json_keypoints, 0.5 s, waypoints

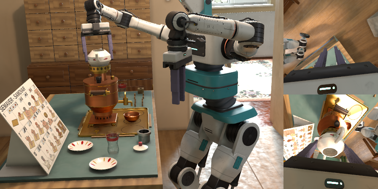R 530 -197 331, 12 41 -91, -96 27 0, 106. L 530 433 286, 0 0 -100, 87 50 0, 31. Base. Camera 1266 1472 675, -48 -83 -28, -86 51 -4
{"right": {"points": [515.6, -245.6, 440.2, 590.3, -214.3, 331.6, 469.1, -179.8, 331.2]}, "left": {"points": [529.5, 433.0, 405.6, 552.2, 446.1, 285.7, 507.8, 420.5, 285.5]}, "base": [0.0, 0.0, 0.000]}

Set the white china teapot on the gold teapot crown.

{"right": {"points": [515.6, -245.7, 441.3, 600.4, -217.1, 332.7, 459.0, -176.8, 332.4]}, "left": {"points": [529.5, 432.9, 405.7, 552.2, 446.0, 285.9, 507.7, 420.5, 285.6]}}
